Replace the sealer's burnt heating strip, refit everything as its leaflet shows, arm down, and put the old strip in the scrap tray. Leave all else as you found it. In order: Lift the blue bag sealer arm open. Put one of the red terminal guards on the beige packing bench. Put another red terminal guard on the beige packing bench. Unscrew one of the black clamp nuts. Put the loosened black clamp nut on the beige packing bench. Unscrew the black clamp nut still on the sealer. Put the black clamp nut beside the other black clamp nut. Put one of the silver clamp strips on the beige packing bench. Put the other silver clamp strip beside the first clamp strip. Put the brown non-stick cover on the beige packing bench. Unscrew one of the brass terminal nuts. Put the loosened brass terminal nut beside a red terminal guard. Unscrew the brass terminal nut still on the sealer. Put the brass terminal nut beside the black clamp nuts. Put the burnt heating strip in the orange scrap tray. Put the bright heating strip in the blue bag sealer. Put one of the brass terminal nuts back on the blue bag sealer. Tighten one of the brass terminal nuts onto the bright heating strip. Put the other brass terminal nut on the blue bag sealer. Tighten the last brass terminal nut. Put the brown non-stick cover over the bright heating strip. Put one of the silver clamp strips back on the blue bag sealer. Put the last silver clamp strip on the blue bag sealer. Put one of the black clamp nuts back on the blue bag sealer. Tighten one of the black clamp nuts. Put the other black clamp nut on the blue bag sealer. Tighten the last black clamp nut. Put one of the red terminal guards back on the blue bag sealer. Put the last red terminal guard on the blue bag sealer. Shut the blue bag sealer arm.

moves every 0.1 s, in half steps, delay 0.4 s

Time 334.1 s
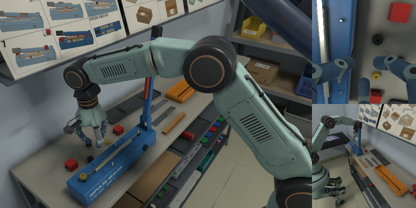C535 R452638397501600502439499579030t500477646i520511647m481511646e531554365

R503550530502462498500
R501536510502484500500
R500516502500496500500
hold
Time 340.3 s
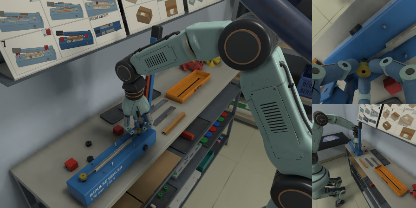C535 R486641414504600505404503526017t500483645i514508645m486509645e549542367

R502498500500498504500t500497501m497501501
R504494498509484509500i503502501m497501501
R507492495518468516500t500498501i502501501
R507492493526456521500i502501501m498501501
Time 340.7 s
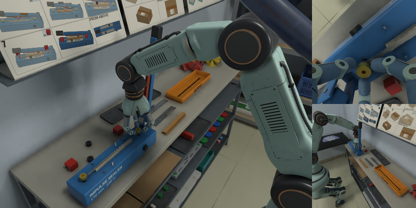C535 R486641413504600505404503526025t500479645i517510645m483511645e549542367

R507496493528448523500
R504504496518446516500
R502508502507450507500
R499506506502470502500
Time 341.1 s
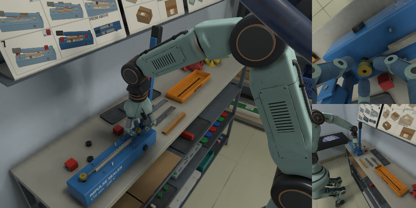C535 R487640413495599515401493510031t500476646i520512646m480512646e554539364

R500502502
R500500498500498500500
hold
hold
